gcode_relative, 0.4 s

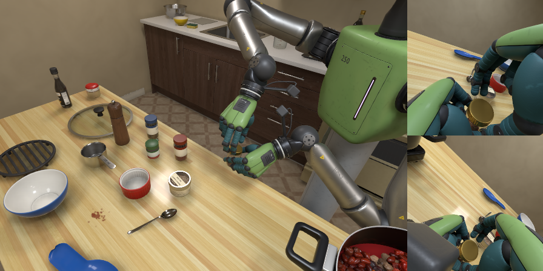R 470 40 149, 4 -1 -100, 76 65 2, 45, tips 14 16 124, 23 76 125, 6 76 125, -10 41 65, -21 39 59. L 492 42 97, 61 -61 -51, -71 -71 1, 20, tips 16 -13 124, 17 -50 125, 6 -45 63, -10 -43 56, -22 -42 51. Camera 694 518 581, -20 -76 -61, -97 23 2

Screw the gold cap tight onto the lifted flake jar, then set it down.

T1 G91 G1 X-0.7 Y0.6 Z0.6 A-0.9 B-0.4 C30.8 S45.0
T1 M100 (thumb) 1.2 0.5 0.0
T1 M100 (ring) 0.0 -1.0 0.9
T2 G91 G1 X-0.3 Y-0.1 Z0.2 A0.0 B0.0 C0.0 S5.1
